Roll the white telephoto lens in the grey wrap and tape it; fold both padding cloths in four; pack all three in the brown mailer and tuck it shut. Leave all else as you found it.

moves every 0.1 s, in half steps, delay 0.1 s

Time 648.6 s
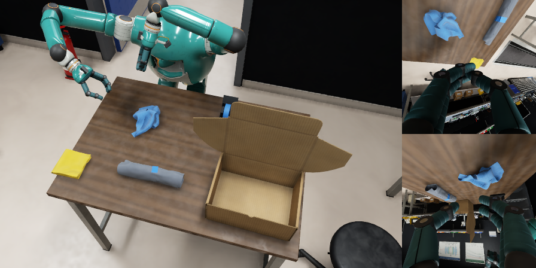C554 R394754493570561463547501588036t500473646i512526647m488526647e327720584 L441712487467586461511463408000t500500643i512503644m488498646e529691500

R515502497494506490500 L506484476483508489500
R517502498494506490500i500499500 L506486476481506488500i500491503m500497501
R517502498494504490500 L505486478481506488500t500506502i500492503
R517502498494504490500 L506486476482506486500
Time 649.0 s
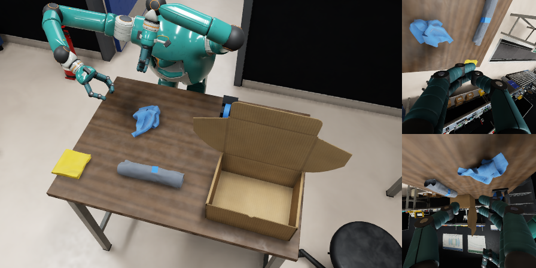C554 R397754492573554457550501587035t500474646i512526647m488525647e327721586 L442709482472583452503451413000t500500643i512503644m488498646e527689501

R518504496494506490500 L506486476484506487500t500506502
R520504497494506490500m500499500 L506488476483506489500i500491504
R521504499494504490500 L504488475481506488500t500506502m500497501
R521502499496504491500 L504490475481506488500
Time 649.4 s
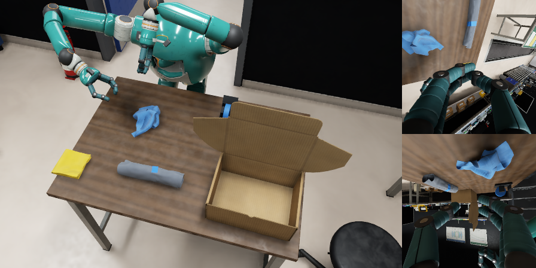C554 R401755491575546452553501585035t500474646i512525647m488525647e326722586 L444706476477579443494440420000t500500642i512503643m488498646e526688502

R517502498496504491500 L503490477483506489500t500507501
R516502499496504491500 L504492479487504491500
R514502498496504494500 L502494483488504492500
R512502499497502496500 L502496487489504495500i500489504
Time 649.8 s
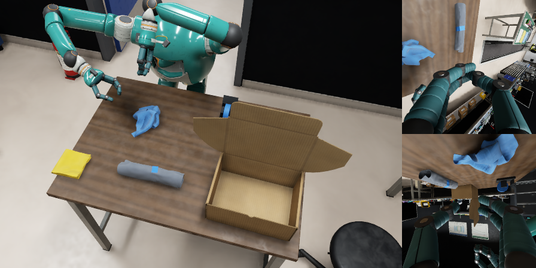C554 R405755491576540449555500583034t500474646i512525647m488525647e326722586 L444704472481574436487433427000t500501641i512504643m488498646e525687502

R509502500497502496500 L501496489493502496500m500496501
R505500498 L502498492495502497500
R503500499 Lt500506502m500495502
hold
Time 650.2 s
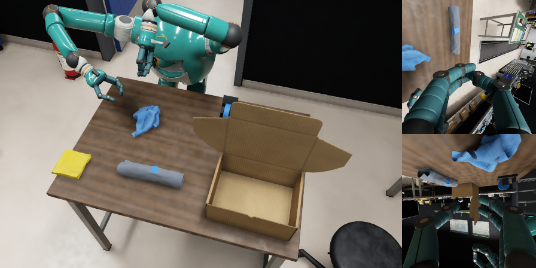C554 R407756490576538447557500582034t500474646i512525647m488525647e326723586 L445703469482570431482429432000t500501641i512504642m488498645e525687502

hold
Lm500495502
L498500499
L498504499502498501500m500495502
L496510500506494501500m500495502
L494518499508492502500t500509502i500486505m500494502
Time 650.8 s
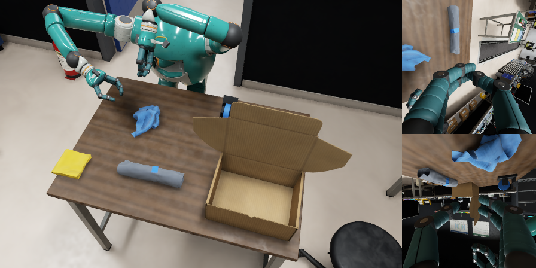C554 R407756491576538447557500582034t500474646i512525647m488525647e326723585 L445703469482571432483429431000t500501641i512504642m488496646e525687502

L491524500510490503500t500513503i500482506m500491502
L488532501513488502500t500517503i500478506m500489501
L488538501516486504500i500477507
L487546500518484505500t500517504i500476507
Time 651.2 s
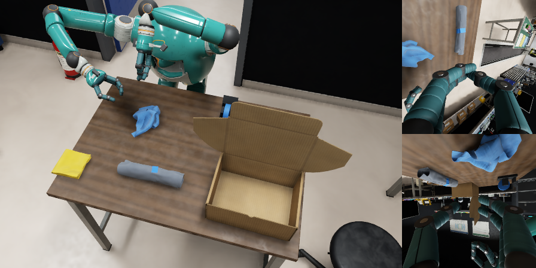C554 R407756491576538447557500582034t500474646i512525647m488525647e326723585 L443708469485575435488434426000t500503640i512505641m488489648e522688501

L485552499521482504500t500510502i500487502m500495500e476512490
L483556498522480505500t500505501i500494500m500497499e474512489
L482558500522480505500t500504501i500495499m500496499
L484560501522480505500t500502501i500498499
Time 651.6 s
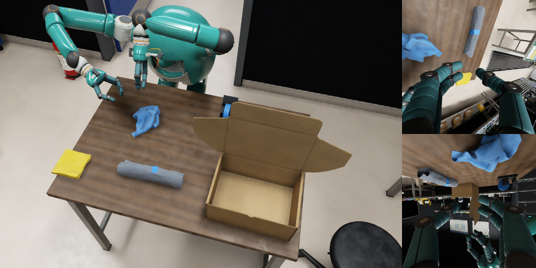C554 R407756491576538447557500582034t500474646i512525647m488525647e326722585 L440720469491584447502446416024t500522644i512480648m488481648e517691498

L484562501522480505500t500503500i500496499m500496499
L483562498520480506500t500502501i500498500
L483566498520480506500t500504501i500496500m500496500
L485566499522480505500
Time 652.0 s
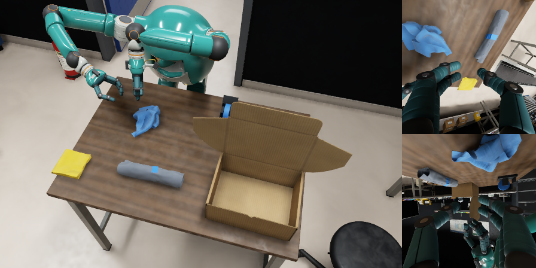C554 R407756491576538447557500582034t500474646i512525647m488525647e326722585 L436733470495591460517461410030t500524645i512476647m488477647e512697495

L485566499522480505500t500504500i500495500m500495500
L485568499521482507500
L485568499520482506500t500503500
L485570499519482503500i500499499m500498500
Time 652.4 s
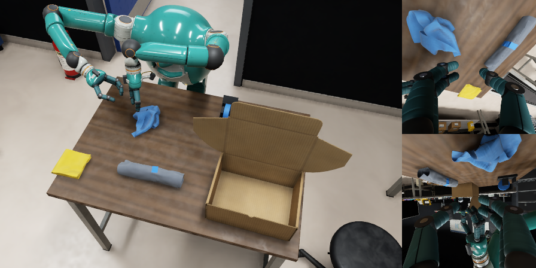C554 R407756491576538447557500582034t500474646i512525647m488525647e326722585 L433746470496596472530475408038t500528646i512473647m488474647e509704490

L482572500520482501500
L484574501518484500500
L485576499514484498500
L487572498513486497500
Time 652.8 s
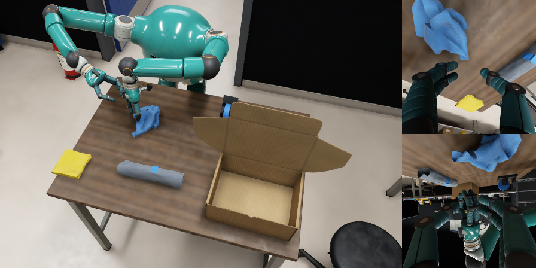C554 R407756491576538447557500582034t500474646i512525647m488525647e326722585 L429764470497599488544490411042t500530646i512471646m488471647e505713487

L487562500512488499500
L488552501510490498500
L491544500508492497500
L494534499505494498500e491512500
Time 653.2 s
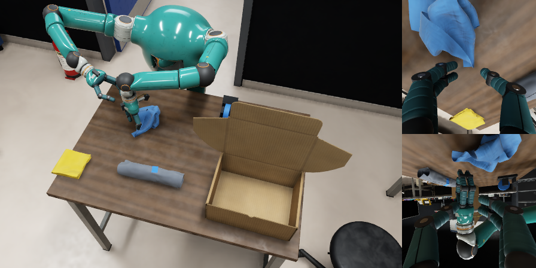C554 R407756491576538447557500582034t500474646i512525647m488525647e326722585 L426777470499600497553497415042t500530646i512471646m488471647e500721485

L496524500504496500500
L498510499
hold
hold
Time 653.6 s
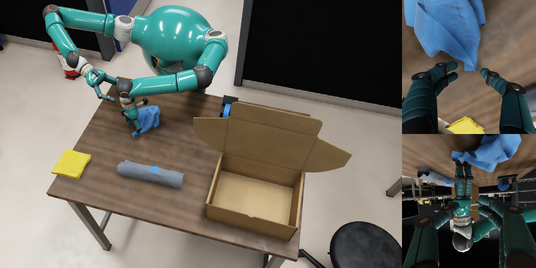C554 R407756491576538447557500582034t500474646i512525647m488525647e326723585 L425783470500600500555500417042t500530646i512471646m488471647e499724485

hold
L500510500
L502518501
L502522501
L500522500
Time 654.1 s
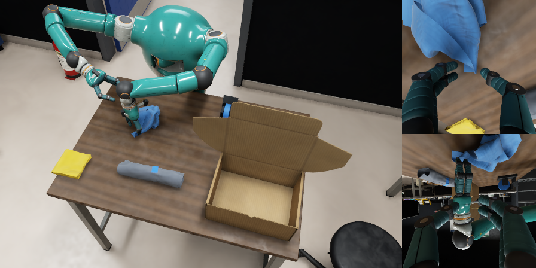C554 R407756491576538447557500582034t500474646i512525647m488525647e326723585 L426785470500600500555500417042t500530646i512471646m488471647e499725485

L501524503
L501522503
L500512500
hold
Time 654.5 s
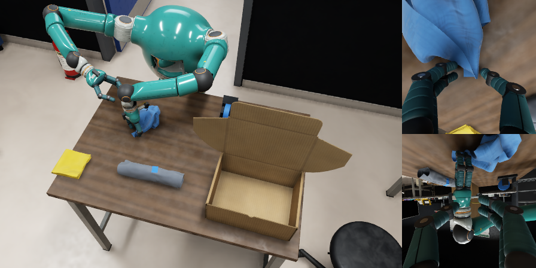C554 R407756491576538447557500582034t500474646i512525647m488525647e326723585 L426790470500600500555500417042t500530646i512471646m488471647e499727484

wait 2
L500502500
L500508500
L500512500
L500514500
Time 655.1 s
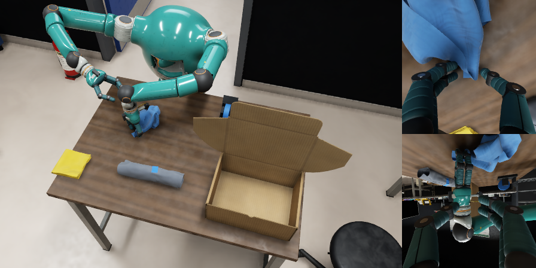C554 R407756491576538447557500582034t500474646i512525647m488525647e326723585 L426790470500600500555500417042t500530646i512471646m488471647e499728484

L502514501
L502516501i500499501
L503514499
L503510499
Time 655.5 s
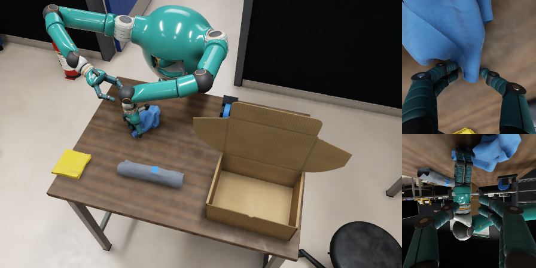C554 R407755491576538447557500582034t500474646i512525647m488525647e326722585 L426792470499600500555500417041t500530646i512472646m488472646e499728484

L503508499i500498502
Lm500498501
L501506498i500497502
Lm500498500
hold
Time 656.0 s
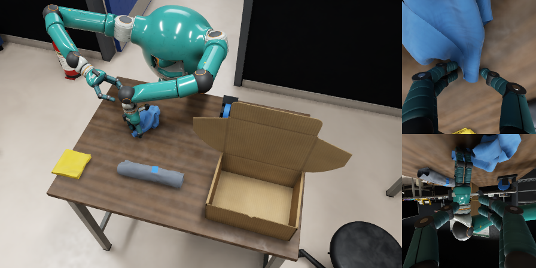C554 R407756491576538447557500582034t500474646i512525647m488525647e326723585 L426792470500600500555500417042t500530646i512472646m488471647e499728484

hold
Lt500497499i500502500m500503499
L502506501t500489497i500508498m500509498
Lt500497500i500502500m500502500
Lt500489497i500509498m500508498
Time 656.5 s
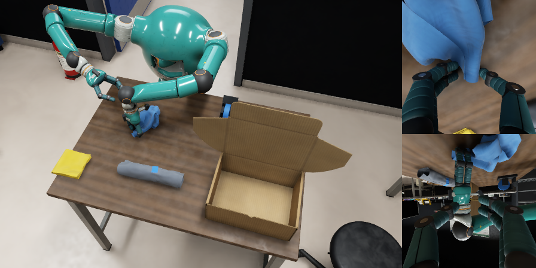C554 R407756491576538447557500582034t500474646i512525647m488525647e326723585 L426792470500600500555500417033t500525644i512475646m488474646e499728484

L501504498t500482494i500516496m500514496
L501506498t500476490i500520494m500519494
Lt500483494i500516496m500515496
L500502500t500494499i500508499m500507499
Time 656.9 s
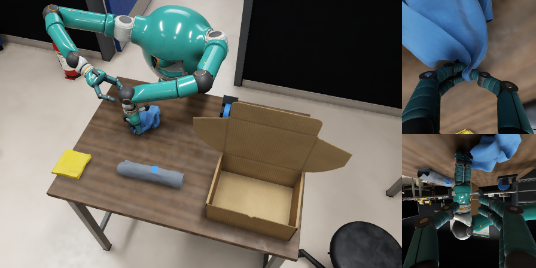C554 R407756491576538447557500582034t500474646i512525647m488525647e326723585 L426793470500600500555500417002t500508639i512488642m488488642e499729484

L500502500t500501502i500503501m500500502
L500504500t500503503i500501501m500499502
L500506500t500504503i500499502m500497502
Lt500504503i500498502m500497502
Lt500503502
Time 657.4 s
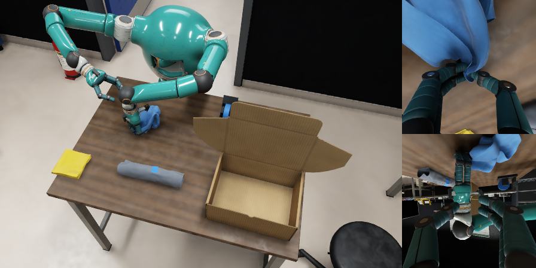C554 R407755491576538447557500582034t500474646i512525647m488525647e326722585 L426793470500600500555500417004t500510642i512490643m488488644e499729484

Lt500503502
Li500497502m500497501
Lt500506502i500494503m500495502
Lt500508502i500491503m500493502
Lt500509502i500490503m500493502
L500506500t500509502i500489503m500493502
Lt500508502i500489503m500493502
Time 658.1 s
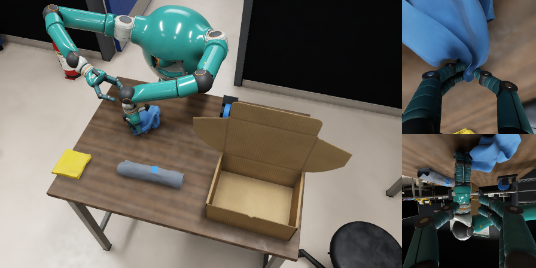C554 R407756491576538447557500582034t500474646i512525647m488525647e326723585 L426792470500600500555500417013t500516644i512487645m488484645e499728484

Lt500507501i500490502
Lt500505501i500490502m500494501
L502506501t500497500i500500501m500501500
Lt500486496i500509498m500510497
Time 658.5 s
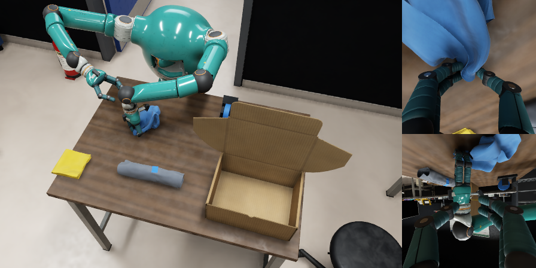C554 R407756491576538447557500582034t500474646i512525647m488525647e326723585 L426792470500600500555500417024t500522645i512482646m488481646e499728484

Lt500476491i500517495m500518494
Lt500476488i500519493m500520492
Lt500482491i500516494m500515494
L500504500t500486493i500513496m500511496
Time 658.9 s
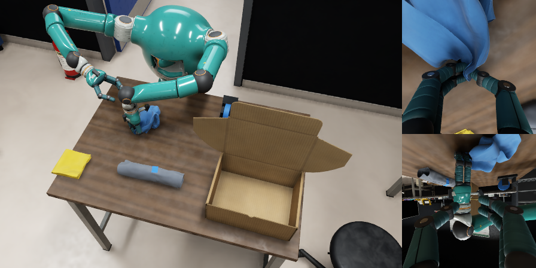C554 R407756491576538447557500582034t500474646i512525647m488525647e326723585 L426792470500600500555500417000t500508641i512490643m488492643e499728484

Lt500488495i500511497m500508498
L500506500t500489495i500510497m500507498
Lt500490496i500509498m500506498
Lt500492497i500507498m500504498
Lt500486493i500512496m500510496
Lt500482491i500515494m500512495
Lm500513494
hold
L500506500t500482490i500516494
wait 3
L501506498m500513494
hold
Li500516493
L500506500t500481490
hold
hold
L501496498
L503492499
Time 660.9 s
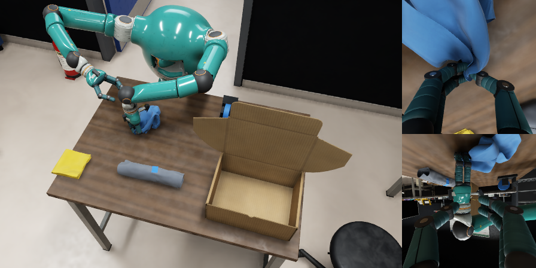C554 R407756491576538447557500582034t500474646i512525647m488525647e326723585 L426792470500600500555500417000t500508642i512491644m488494644e499728484

L504484500500502500500
L506474501
L509464500500504500500
L511458501
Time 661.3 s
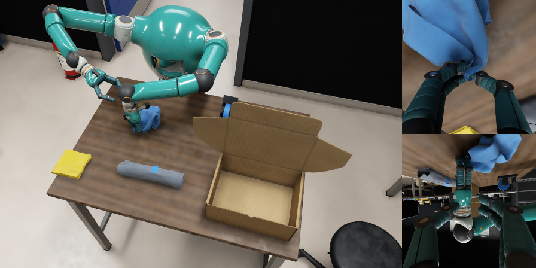C554 R407756491576538447557500582034t500474646i512525647m488525647e326723585 L427789470500600500555500416000t500508642i512491645m488493644e500727484

L512452504500504500500
L514448503500504500500
L515444501498506499500
L515444501496510500500
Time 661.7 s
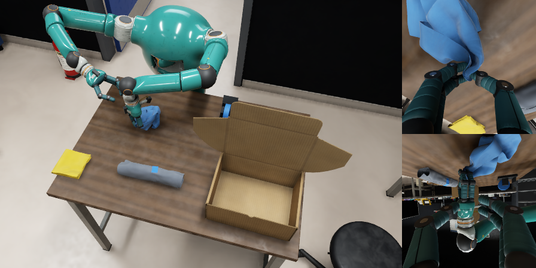C554 R407756491576538447557500582034t500474646i512525647m488525647e326723585 L429779470500600500552500415000t500508642i512491645m488493644e503722485

L519444503491512500500
L521446504488514501500
L522444505486516502500m500514494
L522442505486516502500
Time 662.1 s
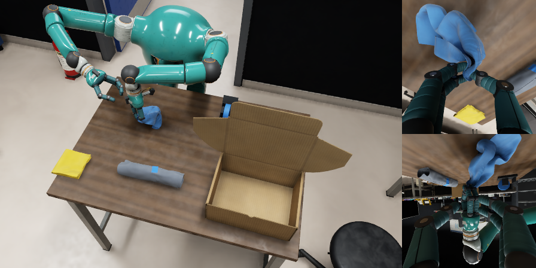C554 R407756491576538447557500582034t500474646i512525647m488525647e326723585 L433767471500600494545494411000t500508642i512491645m488493644e507715486

L522442505487516500500i500517493
L523444503487516500500
L521446504486516502500m500514493
L521446504486514502500t500481490i500517492
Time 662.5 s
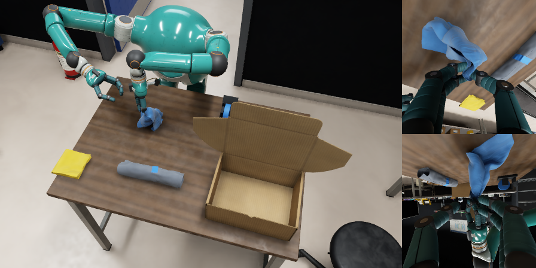C554 R407756491576538447557500582034t500474646i512525647m488525647e326723585 L438754472497599483533485407000t500508642i512491645m488494644e513708488

L519446503487514500500
L514448503487516500500
L511452501487516500500t500481489
L506452501485514499500
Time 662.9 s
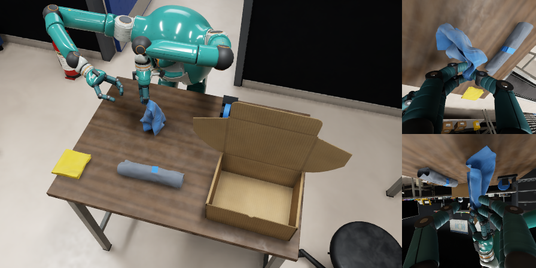C554 R407756491576538447557500582034t500474646i512525647m488525647e326723585 L442742472494596473523475406000t500508643i512491645m488494644e518703491

L504454500485512499500e507472517
L504454500483512498500
L504454500484512496500
L503456499484514496500
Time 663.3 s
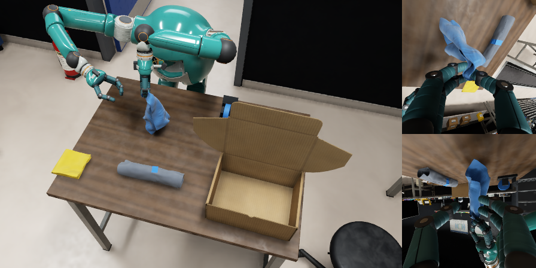C554 R407756491576538447557500582034t500474646i512525647m488525647e326723585 L443732472492592463513464408000t500508643i512492645m488494644e520698494

L501458498484514496500
L503458499482512495500
L503458499484512496500
L503458499483512498500m500514493
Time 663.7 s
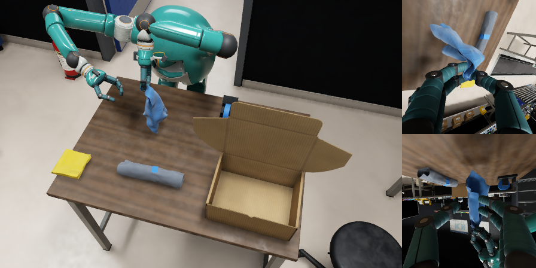C554 R407756491576538447557500582034t500474646i512525647m488525647e326723585 L444724472491588454504454411000t500507643i512492645m488494644e521694497

L502460496483512498500
L502460496482512495500
L502462496482512495500
L502464496483512498500
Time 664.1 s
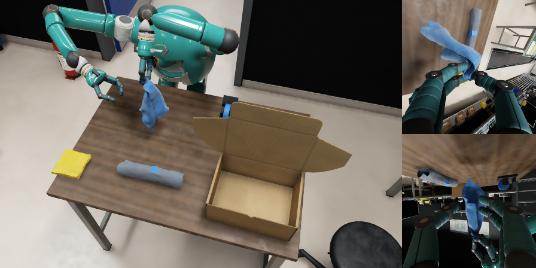C554 R407756491576538447557500582034t500474646i512525647m488525647e326723585 L444713471488581443494442419000t500507643i512492645m488494644e522691499

L502466496486512497500
L500472496487510498500
L500478496489508499500
L499482497490506497500
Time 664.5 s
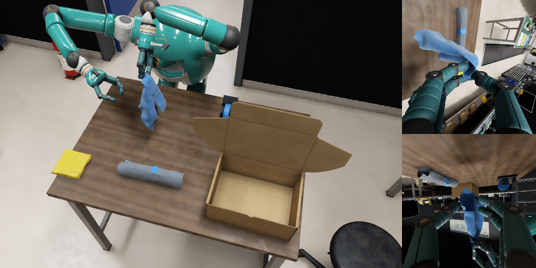C554 R407756491576538447557500582034t500474646i512525647m488525647e326723585 L445706470484574435486433427000t500507643i512492645m488494644e524689501

L499486497492506498500
L499492497
L501496498498502499500
hold
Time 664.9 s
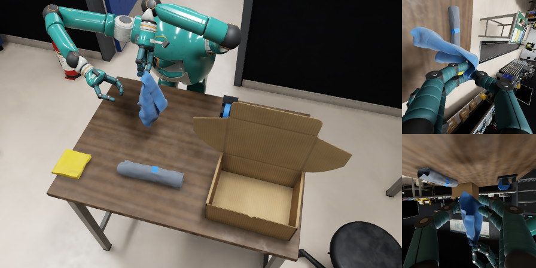C554 R407756491576538447557500582034t500474646i512525647m488525647e326723585 L445703469482571432483429431000t500507643i512492645m488494644e524688502

hold
hold
hold
hold
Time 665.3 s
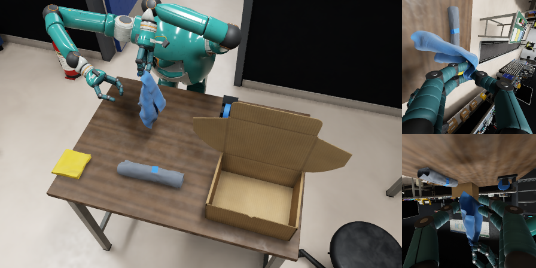C554 R407756491576538447557500582034t500474646i512525647m488525647e326723585 L445703469482571432482429432000t500507643i512492645m488494644e524688502

hold
hold
hold
hold
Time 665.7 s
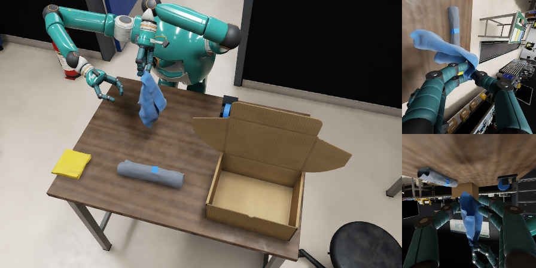C554 R407756491576538447557500582034t500474646i512525647m488525647e326723585 L445703469482571432482429432000t500507643i512492645m488494644e524688502

hold
hold
hold
hold
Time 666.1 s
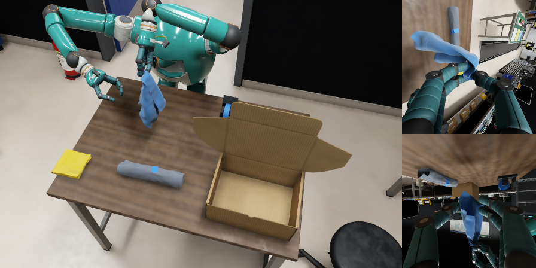C554 R407756491576538447557500582034t500474646i512525647m488525647e326723585 L445703469482571432482429432000t500507643i512492645m488494644e524688502

hold
hold
hold
L500500500500504500500
L500502500500508500500
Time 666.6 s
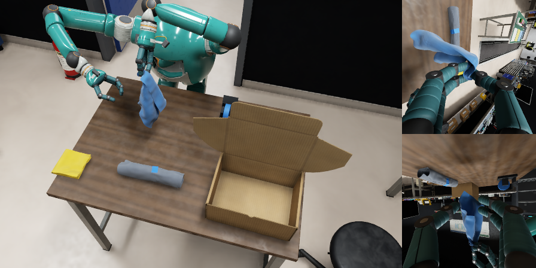C554 R407756491576538447557500582034t500474646i512525647m488525647e326723585 L445703469482571432482429432000t500507643i512492645m488494644e524688502

L498502499500512500500
L499502497500516500500
L499502497500520500500
L497504496500524500500
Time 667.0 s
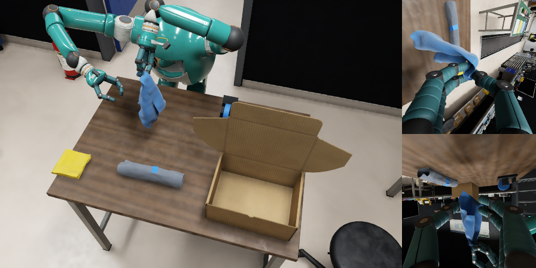C554 R407756491576538447557500582034t500474646i512525647m488525647e326723585 L444703469476571434475429434000t500507643i512492645m488494644e527690501

L498504495500528500500e530514495
L498506495500532500500
L498506495502534501500
L496506494502534501500
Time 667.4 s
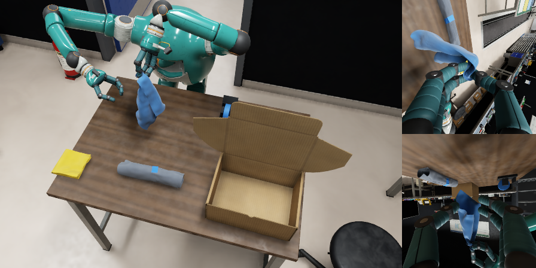C554 R407756491576538447557500582034t500474646i512525647m488525647e326723585 L444704468464571439463429440000t500507642i512492645m488494644e533693499

L496504494500534500500
L496504494500534500500
L496506494500534500500
L498506495500534500500
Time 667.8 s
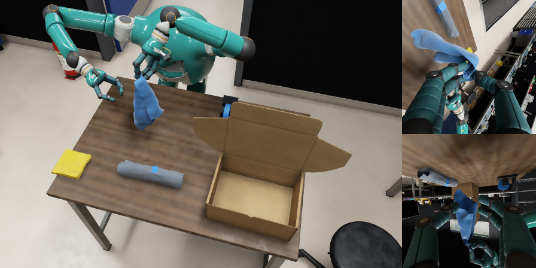C554 R407756491576538447557500582034t500474646i512525647m488525647e326723585 L442705467448571452448429452000t500507642i512492645m488494644e538699497

L496506495500534500500
L496504495502532501500
L496506494502534501500
L496506494500534500500
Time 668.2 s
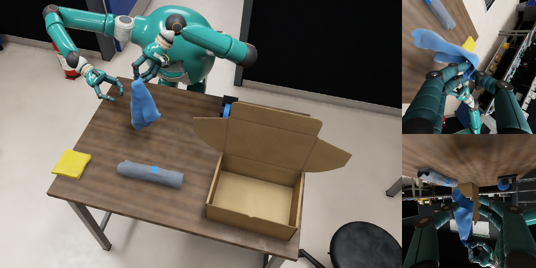C554 R407756491576538447557500582034t500474646i512525647m488525647e326723585 L441706467438571467438429466000t500507642i512492645m488494644e541704494

L496504494500530500500
L496504495500526500500
L497504496500522500500
L497504496500518500500
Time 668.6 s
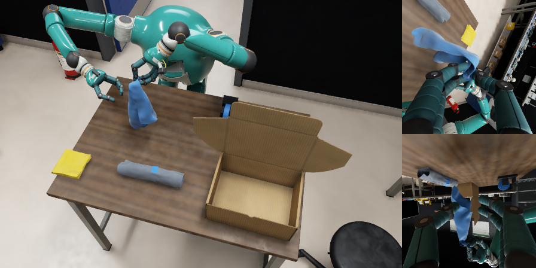C554 R407756491576538447557500582034t500474646i512525647m488525647e326723585 L440707466432571481432429481000t500507642i512492645m488494644e540708492

L498502499500514500500
L498502499500510500500
hold
hold
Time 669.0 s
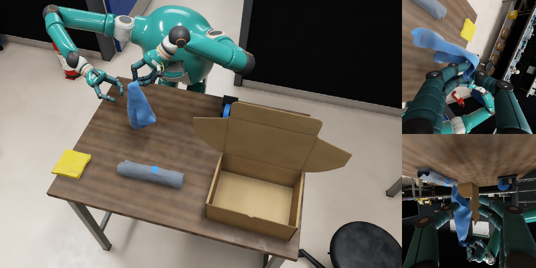C554 R407756491576538447557500582034t500474646i512525647m488525647e326723585 L440708465431571487430429487000t500507642i512492645m488494644e539710491

hold
hold
R499500497499500497500 L500496500
R500502496496500494500 L500492500
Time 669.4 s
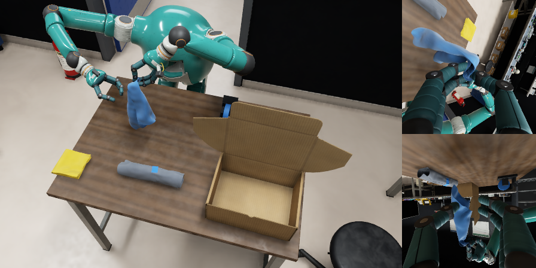C554 R407756491576537447557500582034t500474646i512525647m488525647e326723585 L440708465431571487430429487000t500507642i512492645m488494644e539710491

R499502493495498493500 L500488500e499486506
R498502490496496491500 L500486500e497488505
R499502488495496488500 L500480500
R499504484491496486500 L500478500
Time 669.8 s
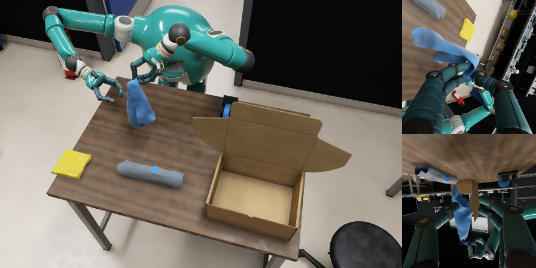C554 R407756489579531448555499583034t500474646i512525647m488525647e326724584 L440705465431571487430429487000t500507642i512492645m488494644e538708491

R498504481489496486500 L500474500
R497504480489496483500 L500472500
R498504479488494480500 L500474500
R498502479488494480500 L500474500
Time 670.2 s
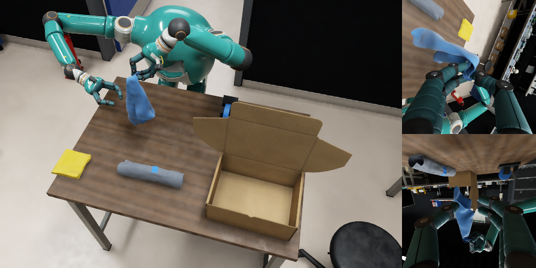C554 R406756485584518449552499585034t500474646i512525647m488525647e325728580 L440700465431571487430429487000t500507642i512492645m488494644e536706492

R498502479488496480500 L500476500
R499502479488496480500 L500476500
R498502479489496481500 L498476499
R498502479489496481500 L500478500
